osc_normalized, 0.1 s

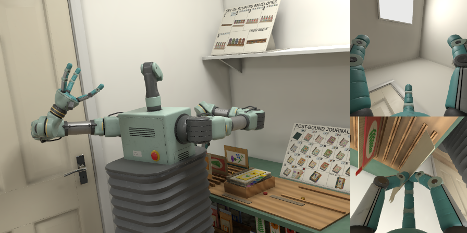R 410 74 184, 8 22 -97, -97 24 -3, 0, tips 0 -7 146, 5 4 145, -5 4 146. L -263 81 680, 53 -39 75, 43 -64 -64, 142, tips 0 82 147, 71 -41 147, -71 -41 147. Base. Camera -1237 -1199 756, 74 64 -17, 64 -76 -11

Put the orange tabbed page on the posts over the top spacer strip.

[-0.023, -0.093, 0.119, 0.112, -0.021, 0.005, 0.63, 0.000, 0.000, 0.000, 0.000, 0.000, 0.000, 0.000, 0.000, 0.000, 0.000, 0.000, 0.000, 0.000, 0.000, 0.000, -1.00, 0.000, 0.000, 0.000, 0.000, 0.000, 0.000, 0.000, 0.000, 0.000, 0.000, 0.000, 0.000]
